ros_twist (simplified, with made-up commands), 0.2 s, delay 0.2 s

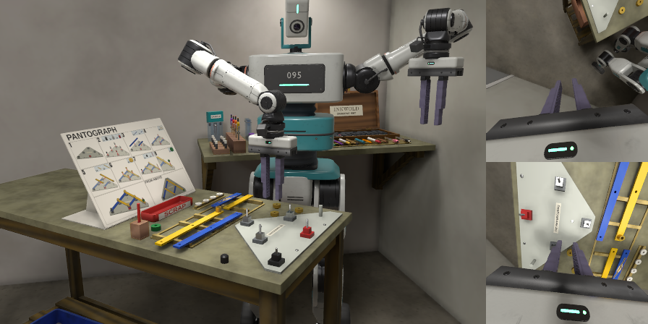R 466 -36 87, 0 0 -100, -35 -94 0, 27. L 379 390 287, 0 0 -100, -63 -78 0, 27. Base. Camera 1607 101 435, -96 -19 -22, -19 98 -2

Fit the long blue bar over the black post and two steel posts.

right_twist: {linear: {x: 0.085, y: -0.220, z: -0.024}, angular: {x: 0.02, y: 0.00, z: -0.03}}
right_gripper: {position: 0.032}
left_twist: {linear: {x: 0.000, y: 0.000, z: 0.000}, angular: {x: 0.00, y: 0.00, z: 0.00}}
left_gripper: {position: 0.027}
cmd_vel: {linear: {x: 0.000, y: 0.000}, angular: {z: 0.00}}
